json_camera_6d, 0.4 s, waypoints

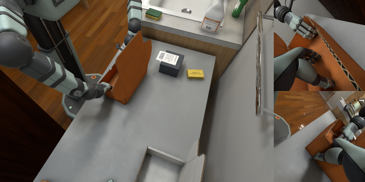R -171 19 874, -1 54 84, 41 -77 50, 9, tips 14 44 103, 18 67 106, 3 65 105, -11 66 102. L -65 -84 953, 7 56 82, 36 -78 51, 66, tips 13 0 105, 18 -78 105, 3 -79 105, -11 -79 102. Base. Camera 773, 0 -54 -84
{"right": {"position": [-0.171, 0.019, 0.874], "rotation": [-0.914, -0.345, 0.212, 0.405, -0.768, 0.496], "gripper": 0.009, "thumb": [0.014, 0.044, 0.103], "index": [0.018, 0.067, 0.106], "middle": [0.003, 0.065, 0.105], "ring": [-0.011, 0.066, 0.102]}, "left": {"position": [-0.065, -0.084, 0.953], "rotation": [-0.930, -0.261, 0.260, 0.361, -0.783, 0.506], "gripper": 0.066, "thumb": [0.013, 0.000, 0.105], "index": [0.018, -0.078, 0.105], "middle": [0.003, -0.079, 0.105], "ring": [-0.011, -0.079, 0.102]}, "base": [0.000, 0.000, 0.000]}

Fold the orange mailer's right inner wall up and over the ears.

{"right": {"position": [-0.165, 0.011, 0.875], "rotation": [-0.903, -0.364, 0.228, 0.430, -0.760, 0.488], "gripper": 0.003, "thumb": [0.013, 0.046, 0.102], "index": [0.018, 0.073, 0.106], "middle": [0.004, 0.065, 0.105], "ring": [-0.011, 0.066, 0.102]}, "left": {"position": [-0.066, -0.084, 0.964], "rotation": [-0.928, -0.275, 0.250, 0.365, -0.798, 0.480], "gripper": 0.064, "thumb": [0.012, 0.000, 0.104], "index": [0.020, -0.074, 0.106], "middle": [0.003, -0.079, 0.105], "ring": [-0.011, -0.079, 0.102]}, "base": [0.000, 0.000, 0.000]}
